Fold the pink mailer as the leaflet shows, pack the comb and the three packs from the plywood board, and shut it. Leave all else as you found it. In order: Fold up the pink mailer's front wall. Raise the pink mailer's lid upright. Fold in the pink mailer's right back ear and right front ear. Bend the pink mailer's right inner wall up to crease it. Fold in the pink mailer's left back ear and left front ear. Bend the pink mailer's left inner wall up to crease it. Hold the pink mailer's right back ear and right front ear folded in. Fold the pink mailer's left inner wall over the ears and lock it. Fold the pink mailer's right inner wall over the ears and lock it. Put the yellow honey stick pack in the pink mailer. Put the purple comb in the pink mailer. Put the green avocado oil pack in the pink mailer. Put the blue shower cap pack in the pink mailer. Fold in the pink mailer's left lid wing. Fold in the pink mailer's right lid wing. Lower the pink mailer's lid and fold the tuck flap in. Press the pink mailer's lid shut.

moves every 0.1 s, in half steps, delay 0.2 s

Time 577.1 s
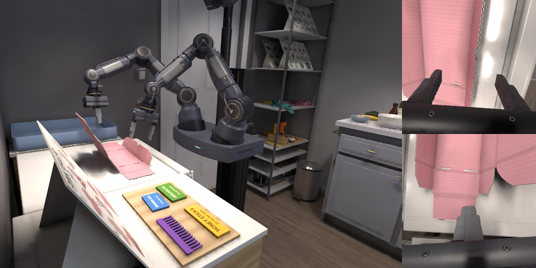C516 R376576546523593470431494428000e418491611 L434585518479597484577526558080e502479551

R498528500500492506540 L494534496500500500460
R494558500500482510540 L488566492500500500460
R492574502500478510540 L486574490500500500460
R492570502500478510540 L488560490e456534493
R498566500500480510540 L496534494500500502460
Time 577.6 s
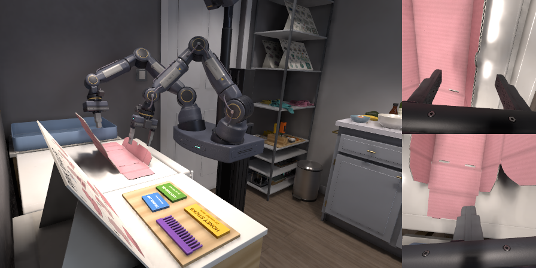C516 R375586546521594472439491421005e414496610 L432596516480597484577525558070e494484549

R502562494500484510540 L502510498500500502460
R512552486500490506540 L504498502500500500460
R520540476500496502540 L502498500500500500460
R528522468500500502540 L502500500
R534506470502500502534 L502504500
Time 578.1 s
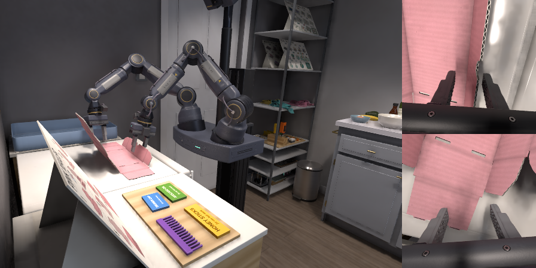C516 R376602543519595475450487414077e409503607 L431601516480597484577526558030e491487549

R548500495506500504500
R562500519508500508500
R564502527510502508500
R556502519512506506500
R550504509510516502500
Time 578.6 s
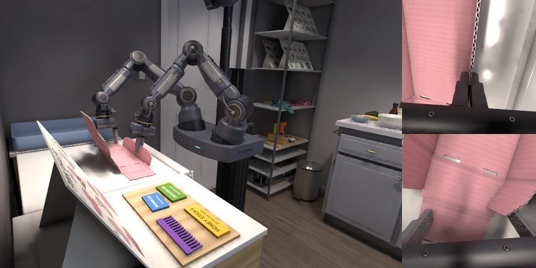C516 R387603543515597479450489414110e412498605 L431601516479597484577526558003e490487549

R544502501506524498500
R534502498506532494500
R522502492506532494500
R510502492502520496500
hold
